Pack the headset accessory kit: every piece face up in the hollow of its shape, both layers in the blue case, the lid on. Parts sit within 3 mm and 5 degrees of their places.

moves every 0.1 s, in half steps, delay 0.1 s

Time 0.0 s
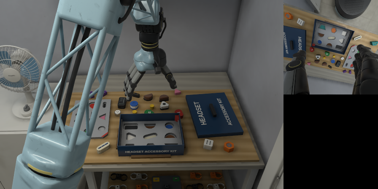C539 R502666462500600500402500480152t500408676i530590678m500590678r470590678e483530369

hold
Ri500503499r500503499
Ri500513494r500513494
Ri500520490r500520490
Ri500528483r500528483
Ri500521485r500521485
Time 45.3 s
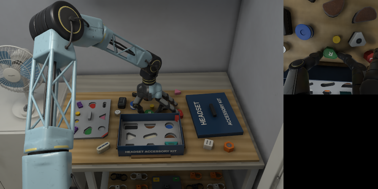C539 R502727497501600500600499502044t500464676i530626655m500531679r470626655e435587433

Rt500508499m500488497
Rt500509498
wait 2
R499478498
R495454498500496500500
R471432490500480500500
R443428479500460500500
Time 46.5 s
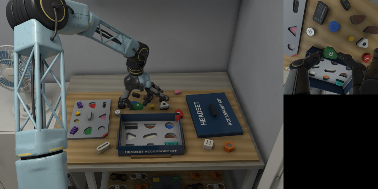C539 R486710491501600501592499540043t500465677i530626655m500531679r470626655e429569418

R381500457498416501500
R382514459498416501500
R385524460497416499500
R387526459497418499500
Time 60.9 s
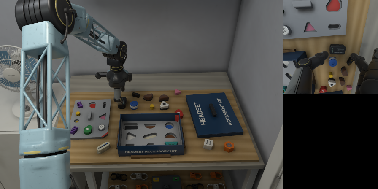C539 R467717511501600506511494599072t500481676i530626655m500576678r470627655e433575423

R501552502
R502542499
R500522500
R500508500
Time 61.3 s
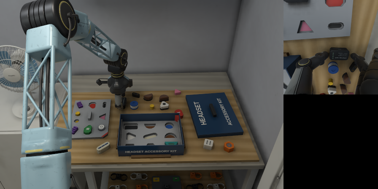C539 R467727511501600505510494599072t500481676i530626655m500577678r470627655e433580428

hold
hold
R500500500t500508499m500495500
hold
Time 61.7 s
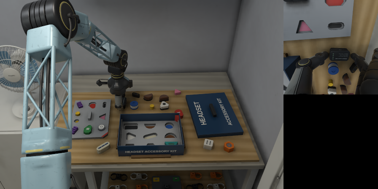C539 R467727511501600506510494599072t500481676i530626655m500577678r470627655e433580428

Rm500495500
Rt500506499m500495500
Rt500507498m500494500
Rt500509497m500493500
Rt500509497m500491501
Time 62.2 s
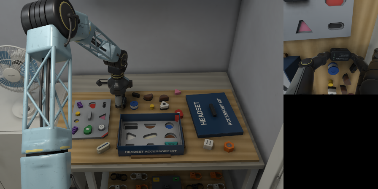C539 R467727511501600506510494599060t500489675i530626655m500572678r470627655e433580428

Rm500488501
Rt500506498
Rt500504498
hold
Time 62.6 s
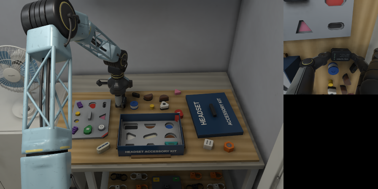C539 R467727511501600506510494599059t500491675i530626655m500573677r470627655e433580428

hold
R500478500
R502454495500494500500
R515438477500472500500
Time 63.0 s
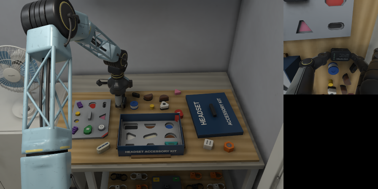C539 R467726511501600505510494599059t500489675i530626655m500572677r470627655e433580427

R531438457500446500500
R545448443500426500500
R548460435498416501500
R548470435498412501500
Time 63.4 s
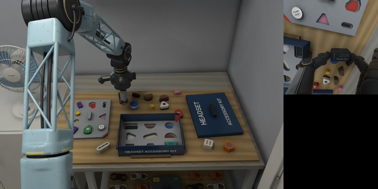C539 R472714504500600506476494597059t500489675i530626655m500572677r470627655e441569418

R548472435498412501500e565464452
R549476432498412501500e561468452
R548482433498412501500e560474454
R549492437498416501500
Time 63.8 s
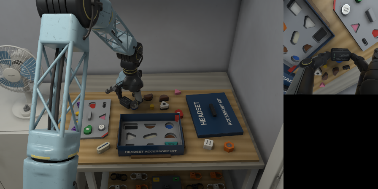C539 R482709490497600504423495564059t500489675i530626655m500572677r470627655e455560408

R546500440500420500500
R537508450500436500500
R525510465500456500500
R512510481497476499500
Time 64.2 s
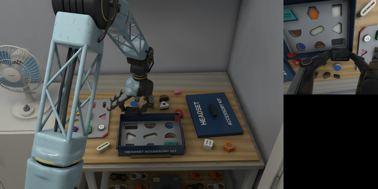C539 R491708477496600501401495512059t500489675i530626655m500572677r470627655e466557400

R504504494497490499500
hold
R500498500
R500500500
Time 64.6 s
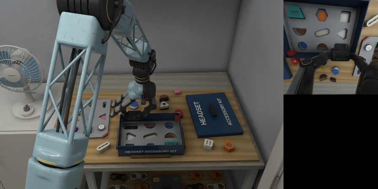C539 R492710475496600500400496501059t500489675i530626655m500572677r470627655e468557399

R500514500501500504500
R498534501501500508500
R499550498499500509500
R502554499501500508500
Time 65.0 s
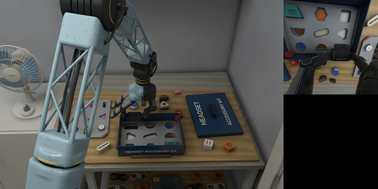C539 R492713475493600500400493501059t500489675i530626655m500572677r470627655e471559401

R498544501502500506500
R499530498
R500516500
hold
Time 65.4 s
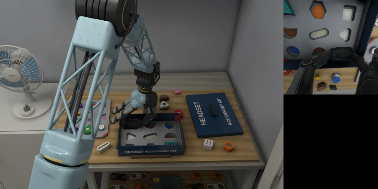C539 R492722475490599500401490501059t500489675i530626655m500572677r470627655e476564405

hold
hold
Rt500495500m500504500
Rt500492500m500505500
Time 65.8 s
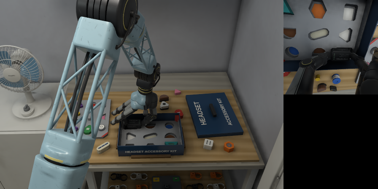C539 R492723475490599500401490501060t500489675i530626655m500572677r470627655e476564405

Rt500491500m500505500
R499500498t500494500m500504500
Rt500499500
Rt500502501m500502501
